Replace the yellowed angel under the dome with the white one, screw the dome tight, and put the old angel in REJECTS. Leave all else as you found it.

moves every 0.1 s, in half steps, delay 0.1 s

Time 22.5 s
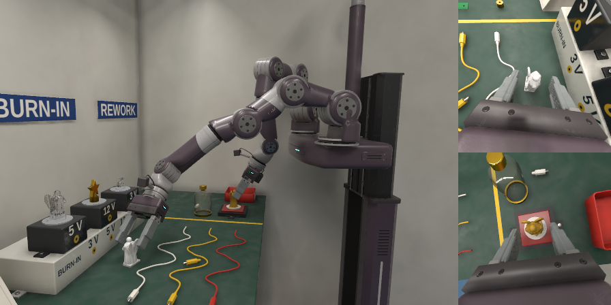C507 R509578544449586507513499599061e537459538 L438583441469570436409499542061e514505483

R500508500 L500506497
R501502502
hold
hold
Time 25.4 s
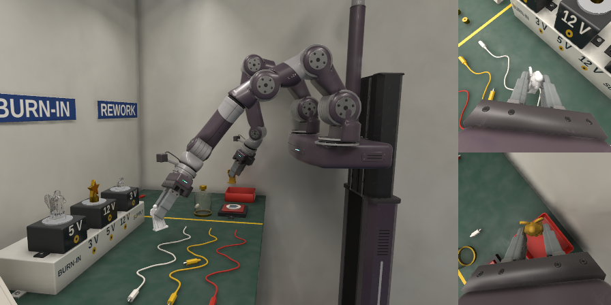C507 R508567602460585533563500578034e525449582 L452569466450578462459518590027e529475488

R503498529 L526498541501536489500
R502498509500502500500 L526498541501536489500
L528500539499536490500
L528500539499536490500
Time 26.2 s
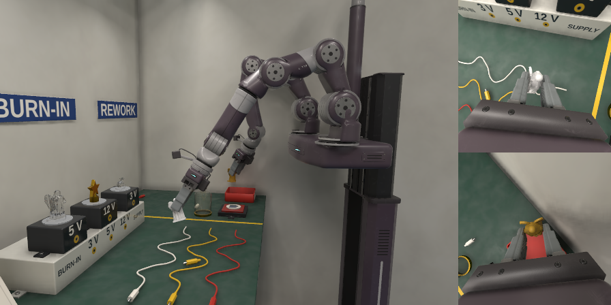C507 R508567604460585533563500577034e525449585 L462570483448585488511520597027e535466489

L530498542504536492500
L530498542505536493500
L529498544505536493500
L532498544505538493500
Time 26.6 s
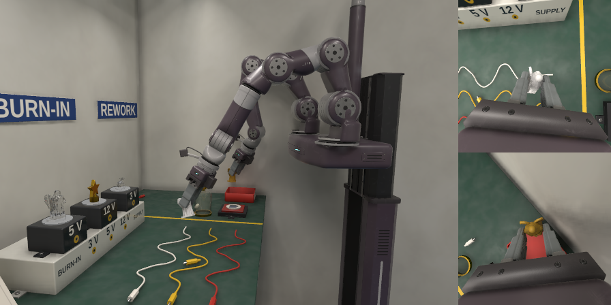C507 R508567604460585533563500577034e525449585 L468570492452588504538516591027e537463489

L532498544506538495500
L532498544506536495500
L532498544508536494500
L530496545509538495500
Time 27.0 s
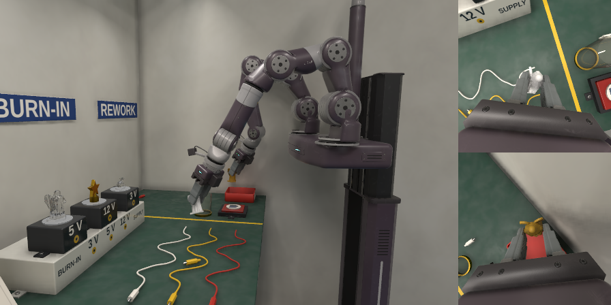C507 R508567604460585533563500577034e525449585 L475570503461589522565510575027e538461489

L530498542510538497500
L532498544510536497500
L532496544510536497500
L532494544513536497500
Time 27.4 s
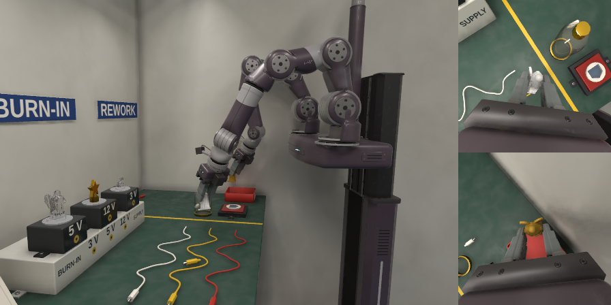C507 R508567604460585533563500577034e525449585 L481569511469588536581505558027e538461490

L533496543514536498500
L533496543514536498500
L532494544514534498500
L533494543517534499500
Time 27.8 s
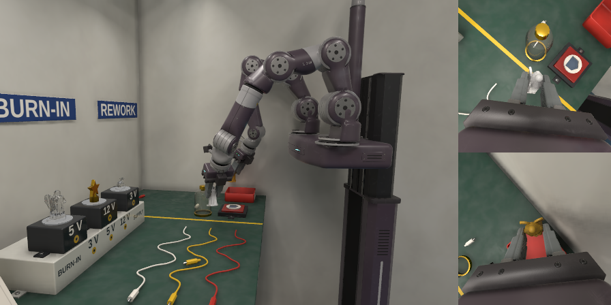C507 R508567604460585533563500577034e525449585 L488569521482584551594499535027e537463490

L535496544517534499500
L535494544518534500500
L533494543518532500500
L532494541518532500500
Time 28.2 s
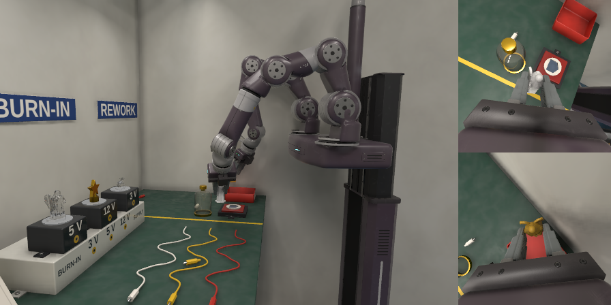C507 R508567604460585533563500577034e525449585 L496568532499576565600495507027e536466491

L534496540517534499500
L538496542517534499500
L543502550514530498500
L545512554510524499500
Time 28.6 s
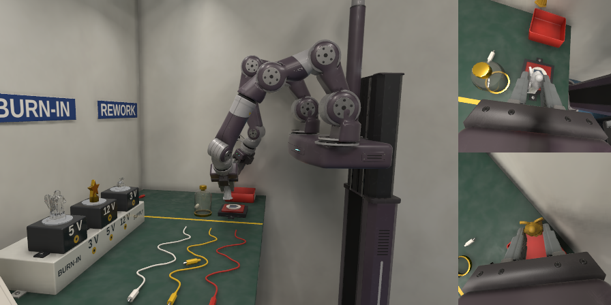C507 R508567604460585533563500577034e525449585 L504569542516569571598495483027e533471495

L532522541506514500500
L519528523
L509520508503500500500
hold
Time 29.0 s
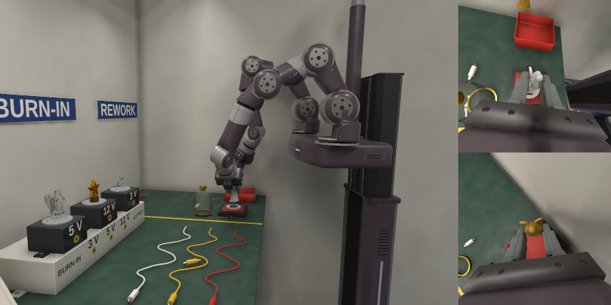C507 R508567604460586533563500577034e525449585 L507573547519567571597495478027e532475498

hold
hold
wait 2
R500498497
L500500497
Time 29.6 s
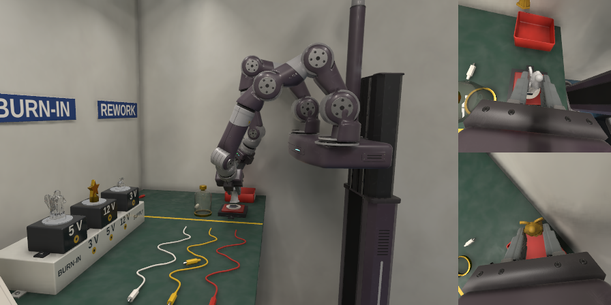C507 R508567604460585533563500577034e525449585 L507573547519567572598496479027e532476498

hold
hold
hold
Re489504499 L500508500497498500500
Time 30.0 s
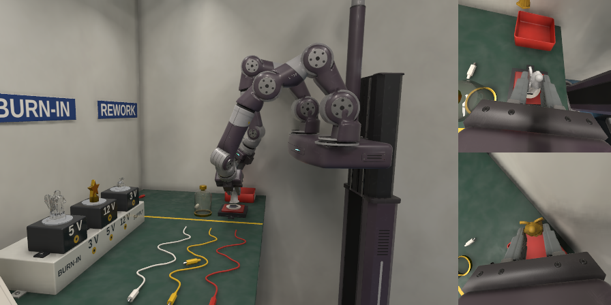C507 R507567604460585533563500577034e525449585 L507574546519567571598495479027e532476498

L498516501496496501500
R502500499 L498516501
L502512499
L502506499
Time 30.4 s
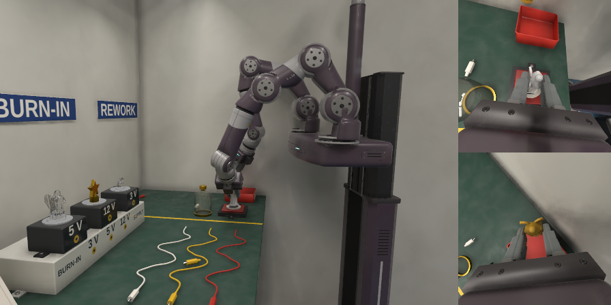C507 R507567604460586533564500577034e524449585 L507577547517569571598495480027e531478499

L502506499
L502508499
L502508499
L502504499
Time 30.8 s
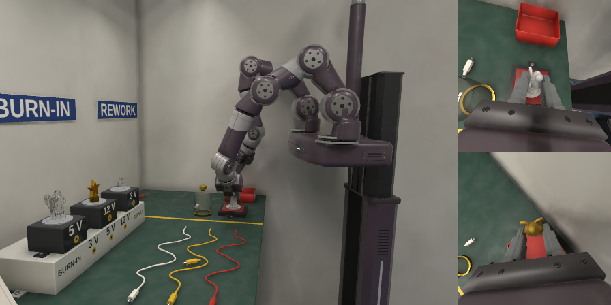C507 R508567604460586533563500577034e524449585 L507579547517569571598495480027e530479499

hold
hold
L502498499500500500534
hold
hold
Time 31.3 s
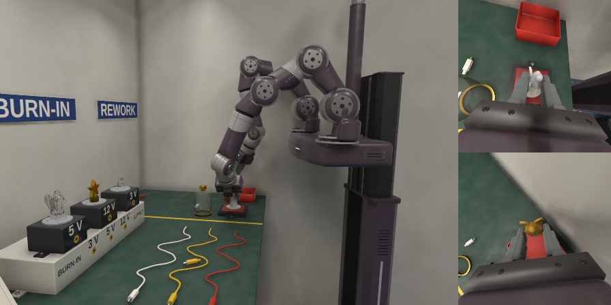C507 R508567604460586533563500577034e524449585 L507579547517569571598495480062e530479499

hold
L502488499
L500466494
L498442488499502498500
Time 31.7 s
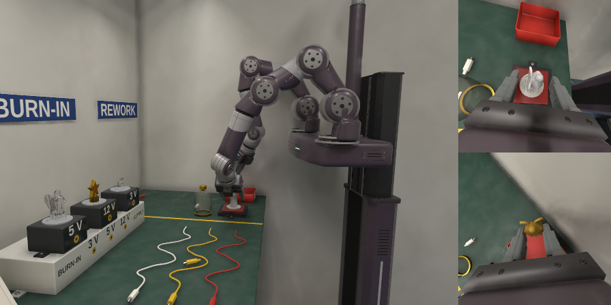C507 R507567604460586533563500577034e524449585 L507578546517569571598495480061e531477498

L496422483496504498500
L490426482487508498500
L486446483476516497500e488440513
Re504500499 L480466486469520497500e474452525
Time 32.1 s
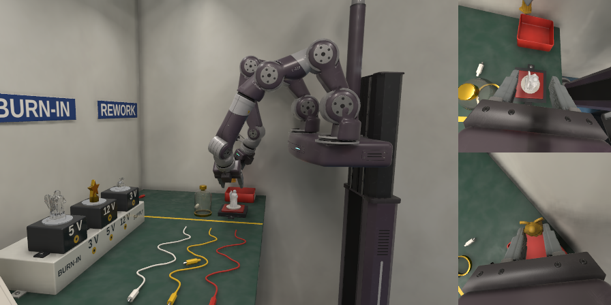C507 R508567604460585533564500577034e523449585 L505563543521573565597493477061e532463498

L473478489467522501500
L471484490465520506500
L467484491467518510500
L464492491469516513500
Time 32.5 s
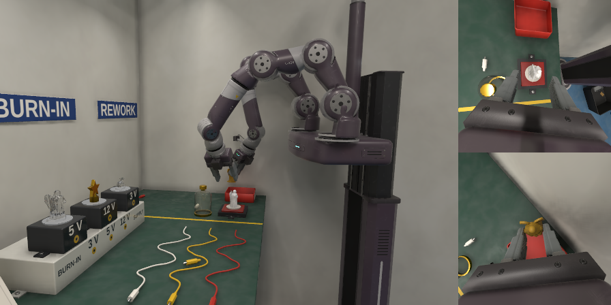C507 R507567604460586533563500577034e524449585 L498558541527587542593488466061e529458504

L459496492469514516500
L459498492469512519500
L458498494470512523500
L458498494472510526500
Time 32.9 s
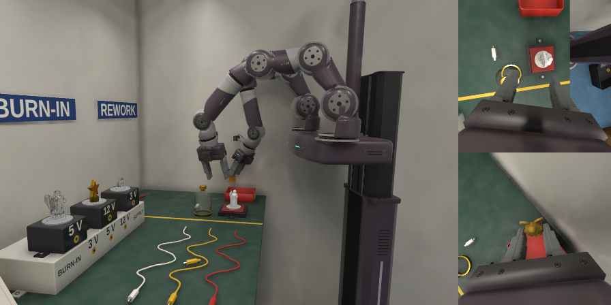C507 R507567604460586533563500577034e524449585 L488558539517597515590490458061e528457511

L459496495477508525500
L463496497482504523500
L465496498489502517500
L473496499493502511500
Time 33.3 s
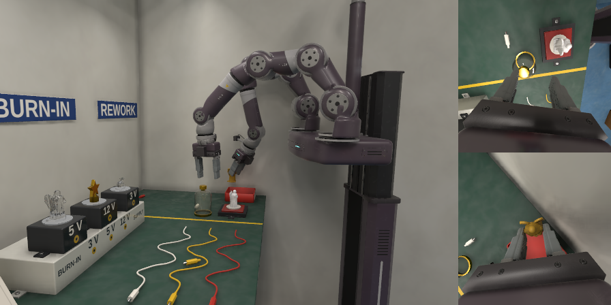C507 R508567604460586533563500577034e524449585 L480557539503600502590498456061e528458515

hold
L499498498
L502498499
hold
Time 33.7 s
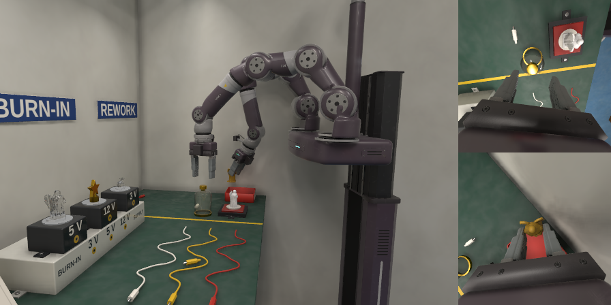C507 R508567604460586533563500577034e524449585 L478557539500600500589500455061e528458515

Re489502499 L501508502501500502481
L500524506
L498536507500500503500
L500538506
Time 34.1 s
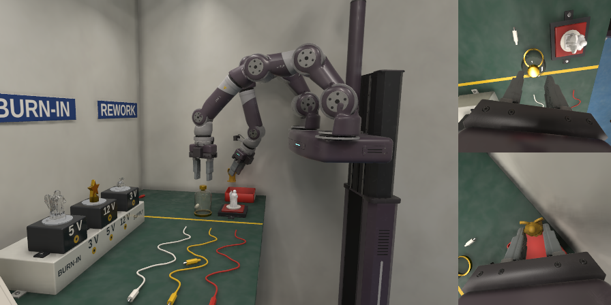C507 R507567604460585533564500577034e523449585 L477562540499600500589501455042e527461516

L500530506503500503500
L501522502
L502512499
hold
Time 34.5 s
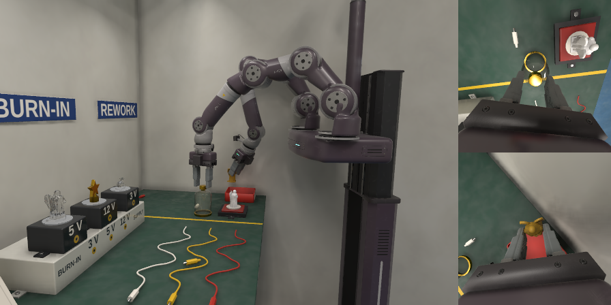C507 R508567604460585533563500577034e523449585 L477567541498600501589502455042e526465517

L502500499
hold
hold
L503498497500500500460
L503498497500500500460
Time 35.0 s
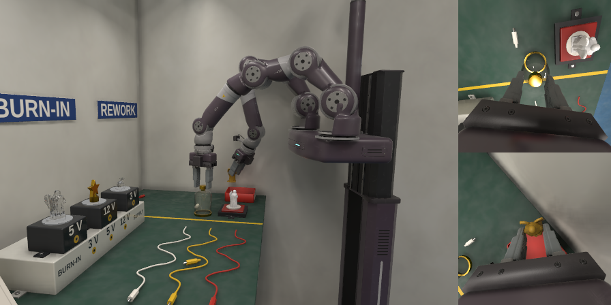C507 R508567604460586533563500577034e523449585 L477568541498600501589502455042e526465517

L502498499500500500460
L503498500500500500490
L503486500500498500490
L502466499500496500490
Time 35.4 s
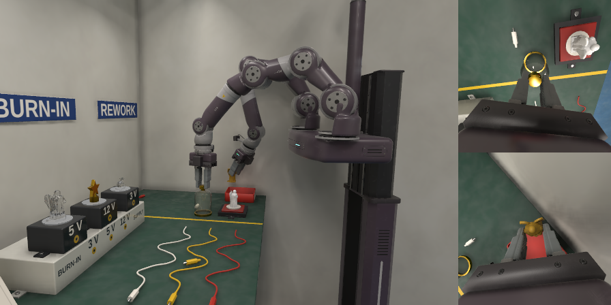C507 R507567604460586533563500577034e523449585 L477567541498600501590502456026e526464517

L502450499500490500500
L502442499500478500500
L502440499500468500500
L503444497500466500500
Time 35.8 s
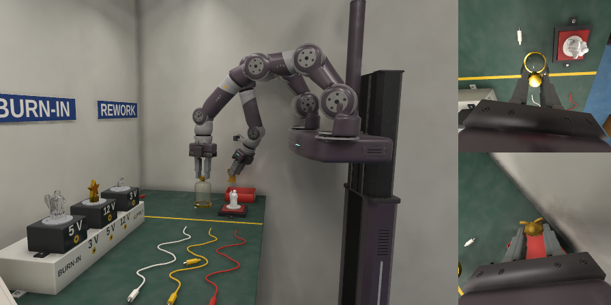C507 R508567604460586533563500577034e523449585 L477555541498600501595502470026e528457516

L504448499500464500500e510464497
L508450501500464500500
L515452503500464500500
L525456502500464500500
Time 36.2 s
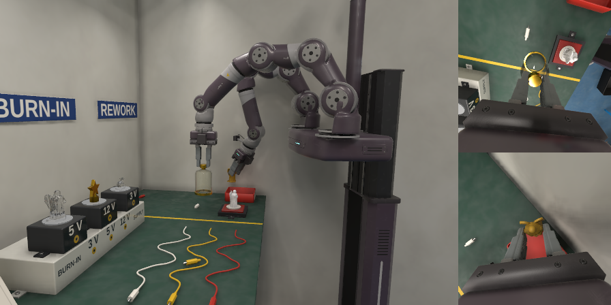C507 R507567604460586533563500577034e522449585 L479544541498600501600502500026e532449515

L534462503500462500500
L542472504500462500500
L546482505499464498500
L549490506500464497500
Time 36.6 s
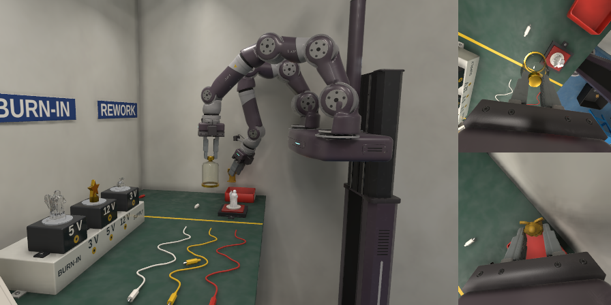C507 R508567604460586533563500577034e522449585 L486539542498600501597502524026e538442514

L550496507502464499500
L552502506500464500500
L552502506500464500500
L550502507500468500500
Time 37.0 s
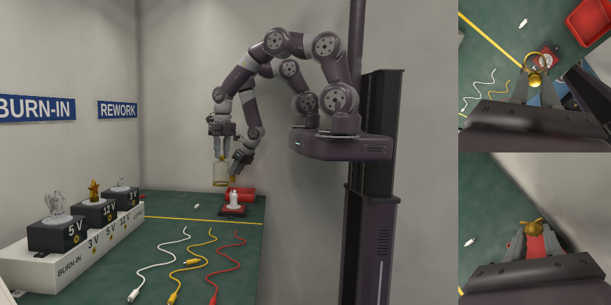C507 R508567604460586533564500577034e522449585 L497539544498600501587502549026e544438514

L548502507500474500500
L546504505502484499500
L534502503502492499500
hold
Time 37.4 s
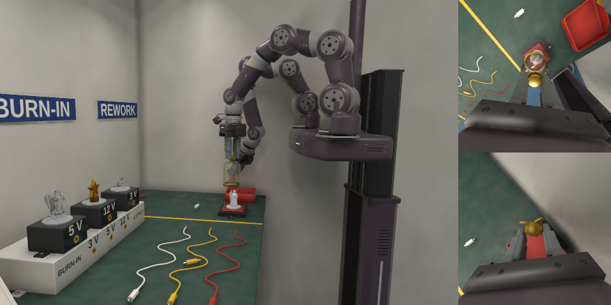C507 R508567604460586533563500577034e522449585 L506540546498600501579501561026e549436515

L504498499
hold
hold
L504518502498500501500
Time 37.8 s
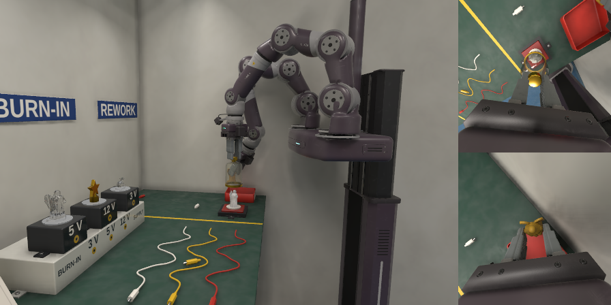C507 R507567604460586533563500577034e522449585 L506540546498600501579501561026e549436515

L505538503
L504552502
L502554499
L503552497
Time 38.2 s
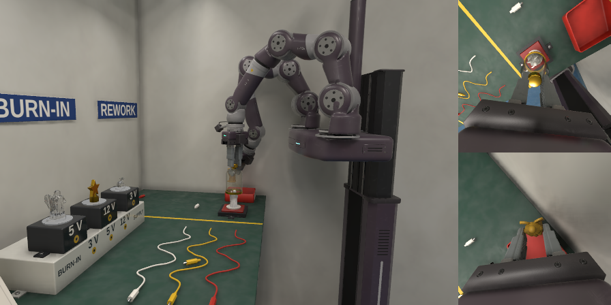C507 R508567604460586533563500577034e522449585 L507551546498600500579501561026e546442518

L503546497
L502534499
L502524499
L502518499
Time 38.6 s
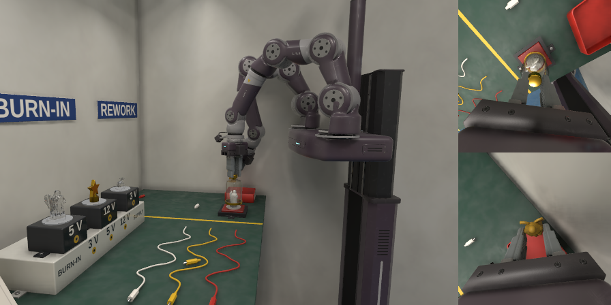C507 R508567604460586533563500577034e522449585 L507559546498600500579501561026e543447520

L502516499501502502500
L502510499501516502500
L503502497500536500500
L502500499499564498500
